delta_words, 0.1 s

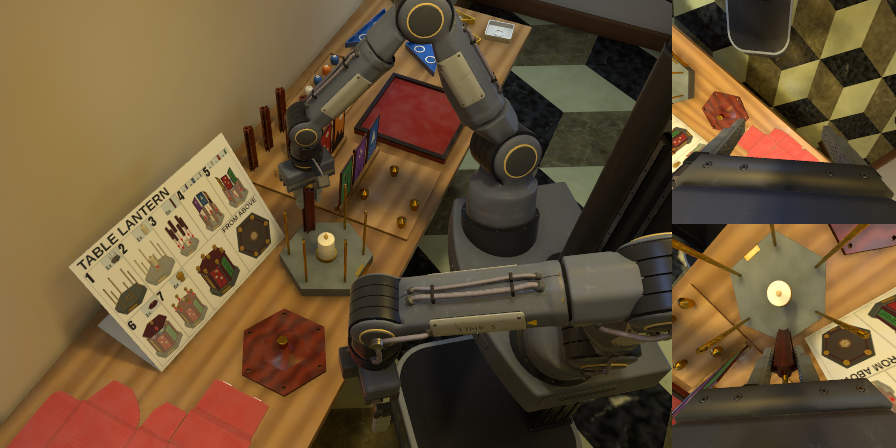R -62 1040 879, 0 100 -1, -87 0 -49, 31. L 50 864 368, 0 100 0, 20 0 -98, 110. Base. Camera 1987, 0 79 61, 100 0 0

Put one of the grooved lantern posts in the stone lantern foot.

R down 2 tipaway 0 close 31 L right 0 B500500500
